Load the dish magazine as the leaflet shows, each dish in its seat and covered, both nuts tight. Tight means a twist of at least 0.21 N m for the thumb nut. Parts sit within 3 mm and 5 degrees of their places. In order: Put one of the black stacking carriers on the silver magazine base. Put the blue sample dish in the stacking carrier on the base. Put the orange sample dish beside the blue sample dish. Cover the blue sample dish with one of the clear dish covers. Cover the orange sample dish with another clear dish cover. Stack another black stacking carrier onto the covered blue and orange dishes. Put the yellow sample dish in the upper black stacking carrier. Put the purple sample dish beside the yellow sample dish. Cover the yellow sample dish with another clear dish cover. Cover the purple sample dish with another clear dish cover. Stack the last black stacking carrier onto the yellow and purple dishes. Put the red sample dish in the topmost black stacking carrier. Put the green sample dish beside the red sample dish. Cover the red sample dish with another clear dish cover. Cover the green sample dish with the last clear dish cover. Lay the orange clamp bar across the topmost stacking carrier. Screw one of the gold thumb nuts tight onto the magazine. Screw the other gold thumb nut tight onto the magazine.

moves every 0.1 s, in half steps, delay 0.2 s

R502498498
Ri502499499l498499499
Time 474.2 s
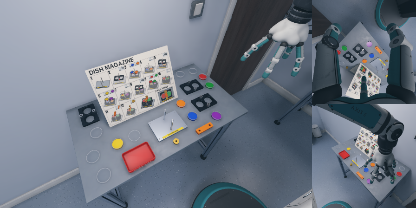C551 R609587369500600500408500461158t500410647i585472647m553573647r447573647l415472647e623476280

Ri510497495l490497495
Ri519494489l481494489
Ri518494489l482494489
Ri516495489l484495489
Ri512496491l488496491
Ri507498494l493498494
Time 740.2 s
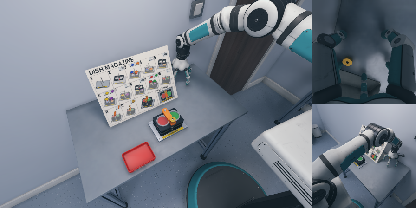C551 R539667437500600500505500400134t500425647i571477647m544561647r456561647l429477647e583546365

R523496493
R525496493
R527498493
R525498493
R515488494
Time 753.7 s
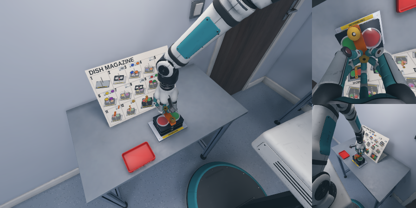C551 R513643355500600500436500577022t500482646i518494647m511515646r488516646l483494646e570502323

R502498498500604500500
R502498498500604502500
R502496498500604502500
R502498498500604500500
R502498500500604500500
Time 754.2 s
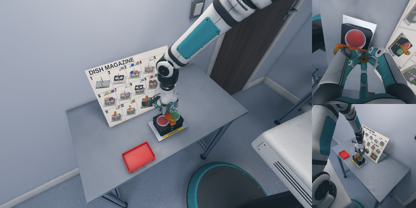C551 R513643355500600500529500596022t500482646i518494647m511515646r488516646l483494646e570502323

R502498500500604500500
R502498500500604500500
R502498500500604502500
R502498498500604502500r510488491l515503492
R502496500500596500500
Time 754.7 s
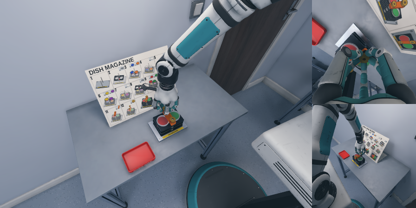C551 R512643355500600500596500528022t500482646i518494647m511515646r488516646l483494646e570502323

R502498500500560500500
hold
hold
R502496498500500500500
hold
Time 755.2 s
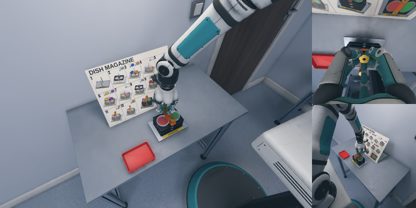C551 R512644356500600500593500463022t500482646i518494647m511515646r489516646l483495646e570502323

Rt500507496i489505493m494491494r508490494l511502494
R502498500500498500500t500502499i496502498m498497498r503497498l504501498
R502498500500496500500t500499500i501500500m500501500r499500500l499500500
R502498500500494500500
R504498498500486500500t500499500m501500500r500500499
R504498498500452500500t500499500i501500500m501500500r500501500l499499500
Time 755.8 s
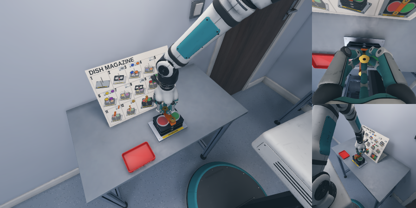C551 R512643356500600500593500464024t500481646i519494647m512517646r488517647l482495647e570502323

R504498500500414500500t500497500i503499500m502502500r499503500l497499500
R502498500500398500500t500497500r498503500
R502498500500396500500m502502500r499501500
R504498498500396500500i502499500m501501500l498499500
R504498498500396500500
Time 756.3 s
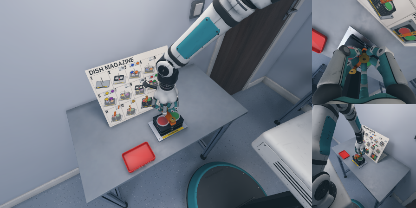C551 R512643356500600500596500529031t500477646i522493647m514519647r486519646l479493647e570502323

R502498500500396502500r499500500
R502498500500396502500l499500500
R504496500500398500500t500499500
R504496500500396500500r500501500
R502498500500396500500
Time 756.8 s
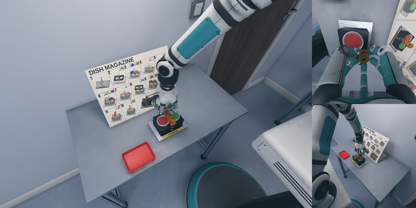C551 R512644355500600500528500596032t500476646i524493647m514519647r486519646l477493647e570502323

R502498498500396500500
R502498498500396500500
R502498500500396500500
R502498500500396500500
R504498500502396500500
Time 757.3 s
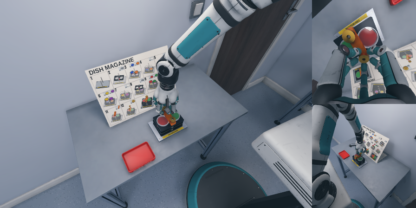C551 R512643355500600500435500576033t500475646i524493647m514519647r486520646l477493647e570502323

R504498498502396500500
R502498498500396500500
R502498500500396500500
R502498500500398500500
R504498500500398500500
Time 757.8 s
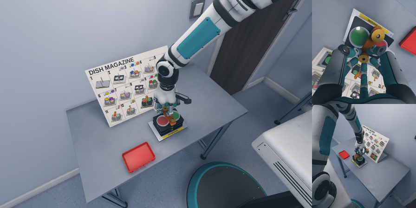C551 R512643355500600500401500486033t500475646i524493647m514519647r486520646l477493647e570502323

R504498498500396500500
R502496498500396500500
R502496500500396500500
R502498500500396500500
R502498500500396500500
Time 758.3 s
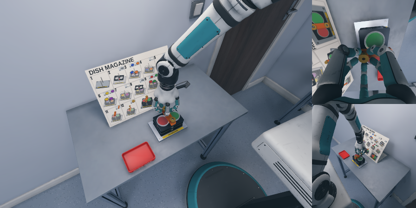C551 R512643355500600500457500410033t500475646i524493647m514519647r486520646l477493647e570502323

R502498498500396502500
R504498498500396502500
R504498500502396500500
R502498500502424500500
R502498498500466500500
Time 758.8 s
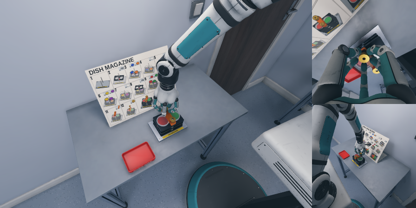C551 R513643355500600500553500415033t500475646i524493647m514519647r486520646l477493647e570502323

hold
hold
R504498500500504500500t500502500i497501500m499498500r501499500l502501500
Rt500505500i494501500m497496500r502496500l505501500
R502498500500506500500
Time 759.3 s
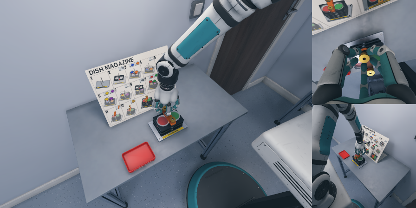C551 R512643355500600500572500430033t500475646i524493647m514519647r486520646l477493647e570502323

R502498500500516502500t500505500i494502500m497496500r503496500l505501500
R502498500500548502500i499501499m499500500r503496500l506502500
R502498498500582500500t500499500r503496500l501500499
R504498498500598500500t500503498i494502497m496495497r502497498l505502497
R504498500500602500500t500508496i488504494m493490494r505493495l510503494
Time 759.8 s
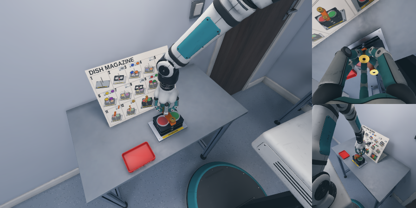C551 R512643356500600500550500414025t500480647i519494647m513517648r488516647l482494648e570502323

R504498500500602500500t500512494i483506491m491486492r507489492l515505492
R504498500500602500500t500512494i483506491m491486492r508488492l516505491
R504496498500600500500m492486492
R504496498500600500500r507488492l515504492
R502496498500602500500m493486492
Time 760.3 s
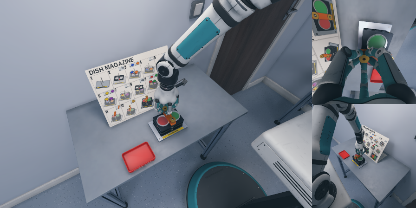C551 R512644356500600500457500410022t500481646i518494647m510516646r490515646l483494647e570502323

R502496498500602502500
R504496498500600502500
R504496498500600500500
R502496498500602500500
R502496498500602502500m494485492
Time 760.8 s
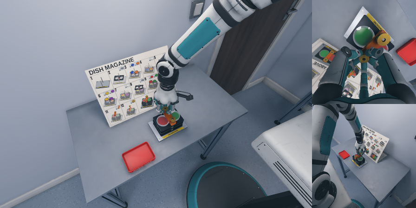C551 R512644356500600500401500483022t500481646i517494647m510516646r489515646l483494647e570502323

R502496498500602502500
R502496498498602500500
R502496498498600500500
R502496498500600500500
R502496498502602502500
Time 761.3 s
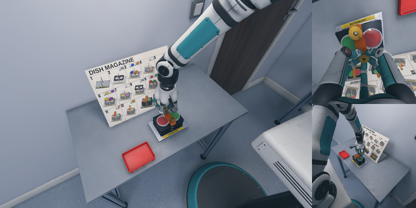C551 R513644356500600500431500572022t500481646i517494647m511516646r489515646l483494647e570502323

R502496498500602502500
R502496498500600500500
R502496498500600500500i484505492m495484492r506487493
R502496498500602502500
R502496498500602502500
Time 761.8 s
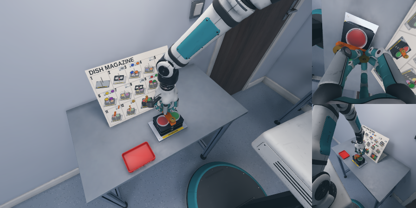C551 R513644355500600500520500598022t500481646i518494647m511516647r490515646l483494646e570502323

R502496498500602500500
R502498500500602500500
R502498500500600500500
R502496500500600500500
R502496500500602500500
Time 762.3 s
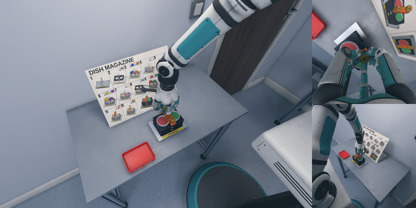C551 R513644355500600500592500539022t500481646i518494647m512515647r490515646l483494646e570502323

R502496500500576500500
R502496500500532500500
hold
hold
Rt500508496i488505494m496489494r504491495l510502495
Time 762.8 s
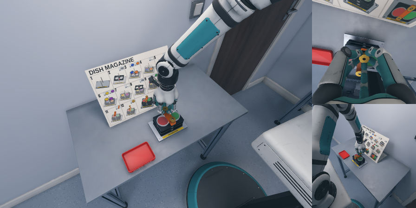C551 R513644355500600500597500478022t500481646i518494647m512515647r490515646l483494646e570502323

R502496500500496502500t500502499i497501499m499497499r501497499l503501499
R502496500500494502500t500499500i501500500m501500500r500501500l499500500
R502498500500486500500m501500500
R502498500500452500500t500499499m501500499r500501499
R502498498500416500500i501499499m501500499r500501499l500500499
R504498498500402500500t500497500i503498499m502502499r498502499l497500499
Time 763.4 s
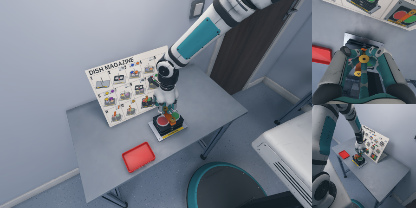C551 R512644356500600500599500489026t500479647i519494648m512517647r489517647l481494647e570502323

R504498500500400500500i504498500m502503500r498503500l497500499
R502498500500398500500i503499500
R502498500500398500500t500499500i503499500l497499500
R504498498500400500500i501500500r499500500
R504498498500400500500t500499500
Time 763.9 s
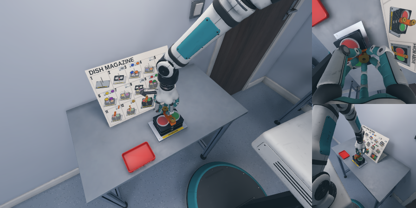C551 R512644356500600500568500573032t500476646i523492647m514520647r486520646l478493646e570502323

R502498500500398500500
R502498500500398500500
R502498500500400500500
R504498498500400500500
R504498498500398500500
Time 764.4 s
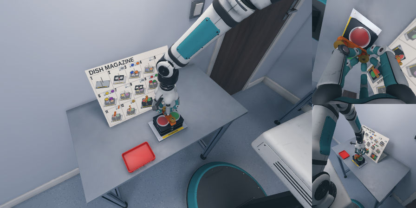C551 R512644355500600500478500598033t500476646i524492647m515520647r486519646l476493646e570502324

R502496500500398500500
R502496500500400500500
R502498500500400500500
R502498498500400500500
R502498498500398500500
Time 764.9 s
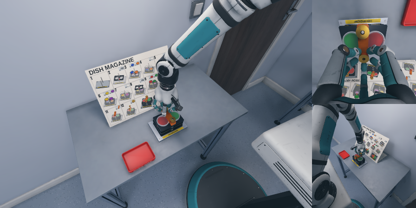C551 R512644355500600500407500538033t500475646i524492647m515520647r486519646l476493646e570502324

R504498500502398500500
R504498500502400500500
R502498498500400500500
R502498500500398500500
R504498500500398500500
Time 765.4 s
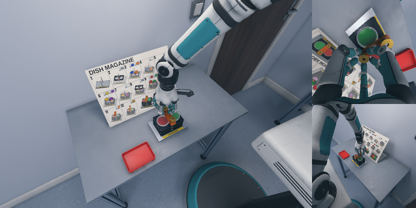C551 R513644355500600500416500445033t500475646i524492647m515520647r486519646l476493646e570502323

R504498500500400500500
R502496498500400500500
R502496498500400500500
R502498500500398500500
R502498500500398500500
